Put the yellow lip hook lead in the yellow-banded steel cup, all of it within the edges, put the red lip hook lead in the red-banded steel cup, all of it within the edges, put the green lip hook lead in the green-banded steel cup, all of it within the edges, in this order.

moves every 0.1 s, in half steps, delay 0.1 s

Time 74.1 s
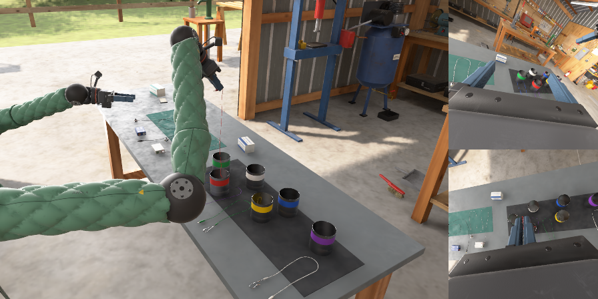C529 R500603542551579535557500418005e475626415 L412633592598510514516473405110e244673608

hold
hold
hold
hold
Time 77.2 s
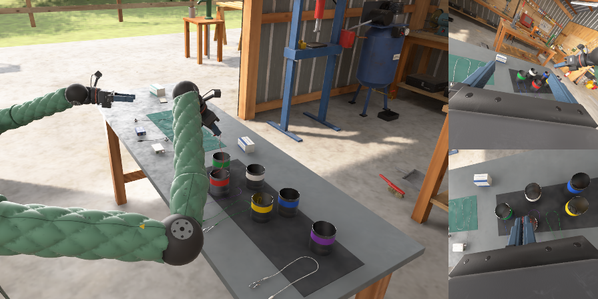C529 R499649541549580534557500418005e474650404 L412633592598510514516473405110e244673608

R502586498498500504500
R504590498496500506500
R506592502494500508500
R508590506494500508500
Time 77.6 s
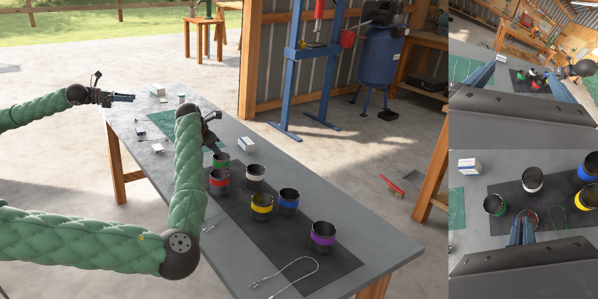C529 R499669541547582532557500418005e472658402 L412633592598510514516473405110e244673608

R510586505494500508500
R510580505496500506500
R510566503498500504500
R508552502498500502500
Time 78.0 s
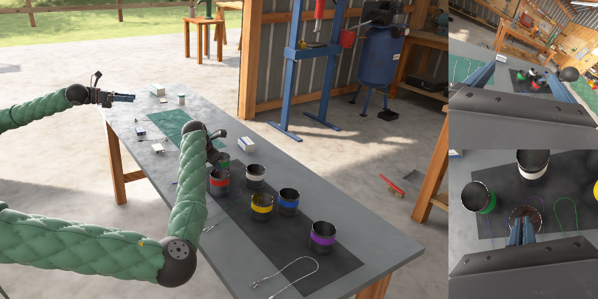C529 R501688543542586529557500418005e470665403 L412633592598511514516473405110e244673608

R504532502
R504522500
hold
R500500498
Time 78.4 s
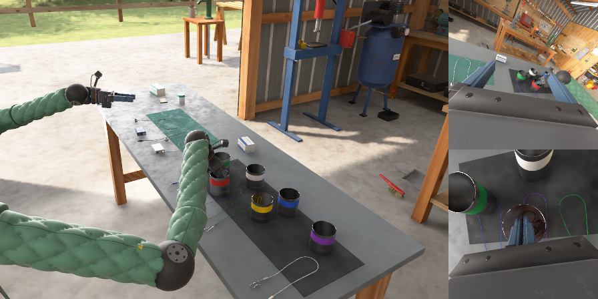C529 R503697544541587528557500418005e469668404 L412633592598510514516473405110e244673608

hold
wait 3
R500496500
hold
hold
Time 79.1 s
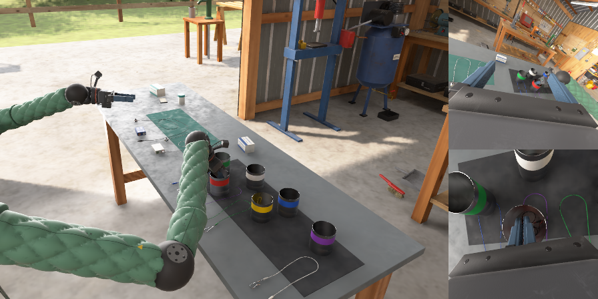C529 R503697544541587528557500418005e469669404 L412633592598510514516473405110e244673608

hold
R500498496500500500510
hold
hold
R500496498
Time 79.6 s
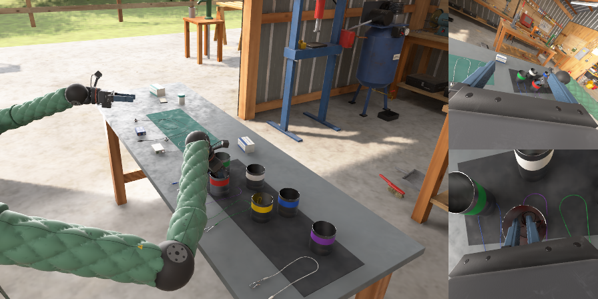C529 R503698544541587528557499418015e469669404 L412633592598510514516473405110e244673608

R500490498
R498480498
R498464496
R500442496
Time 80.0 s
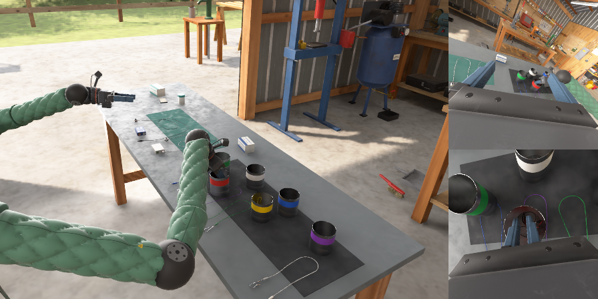C529 R503695544541587528557500418015e469668404 L412633592598510514516473405110e244673608

R493434478
R478440451502500500500
R466464426502500498500
R459490410502500498500 L500496494
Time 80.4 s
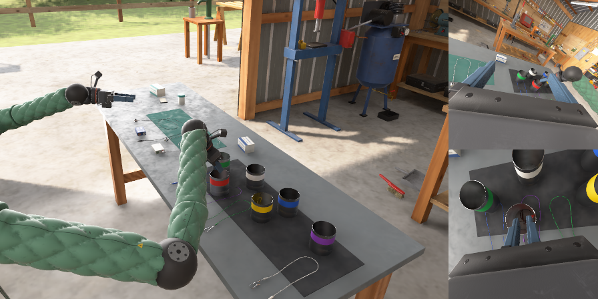C529 R500683537541586529557500418015e471663400 L412633592598510514516473405110e244673608

R457506406502500498500
R455510402502500498500
R455510404502500498500
R455510404502500498500
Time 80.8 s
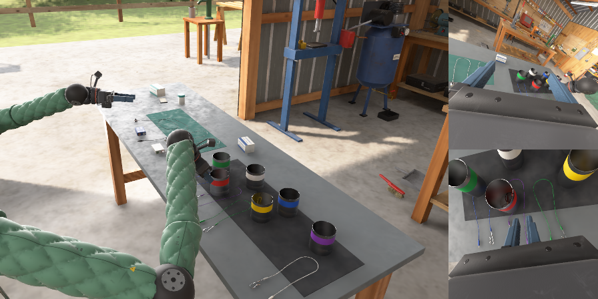C529 R490684518543585530557500418015e471664381 L412633592598510514516473405110e244674608

R455510406502500498500
R453512402502500498500 L498498500
R458510412502500498500
R462508422502500498500
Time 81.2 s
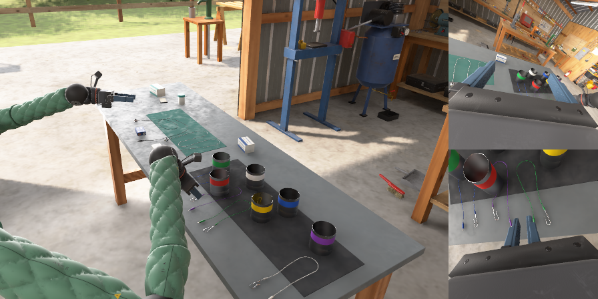C529 R481686498545583532557500418015e467663359 L412633592598511514516473405110e244673608

R471506439
R482502463
R489500481500500500500
hold
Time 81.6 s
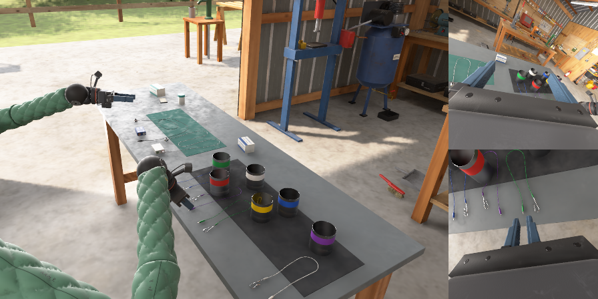C529 R476688487546583533557500418015e464660346 L412633592598511514516473405110e244673608

R498498496 L498496498
hold
hold
hold
hold
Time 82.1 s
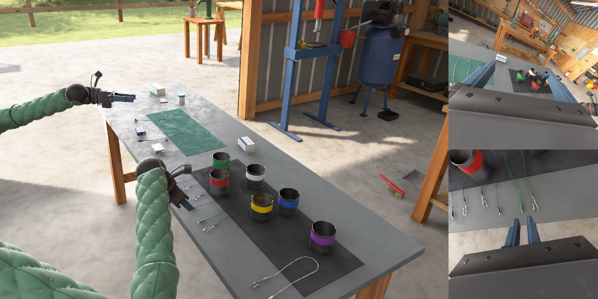C529 R476688486546583533557500418015e463660344 L413633592598511514516473405110e244673608

hold
L498498498
R496498502
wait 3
R502502502500500500509
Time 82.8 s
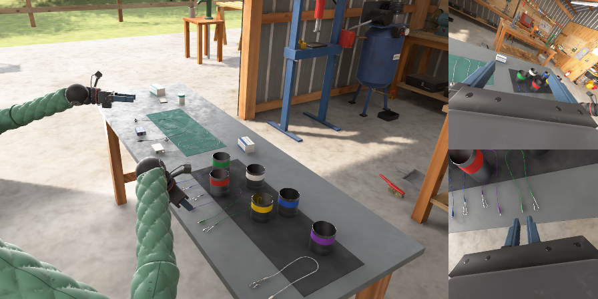C529 R475688486546583533557500418015e464660345 L413633592598511514516473405110e244674608

R508510508
R517522517
R525536527
R532546534
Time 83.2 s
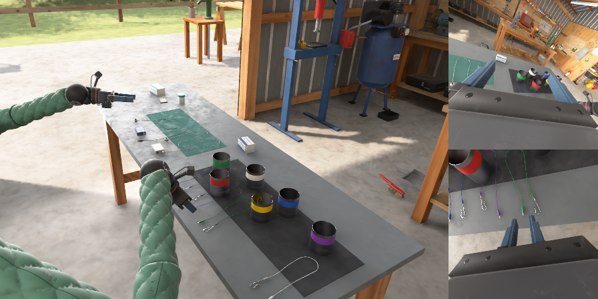C529 R478692489546583532557500418024e464661346 L413633592598511514516473405110e244674608

R538554536
R534552530500500498500
R527548523
R515534513
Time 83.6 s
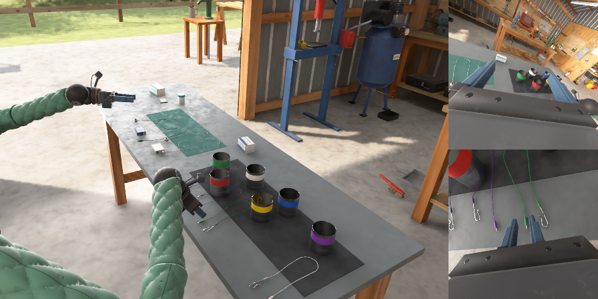C529 R486704496546583532557500418024e464667353 L413633592598511514516473405110e244674608

R508526506
R502518502
R498512500
R498506500
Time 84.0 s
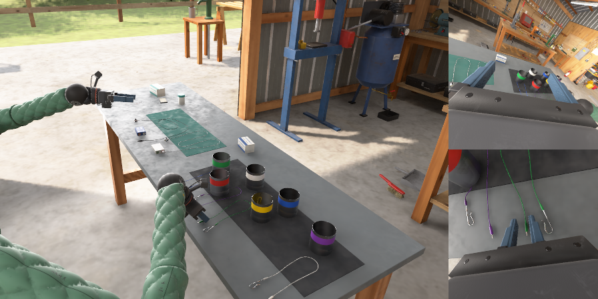C529 R488710498546583532557500418024e464670354 L413633592598511514516473405110e244674608

hold
hold
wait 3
R500496496
hold
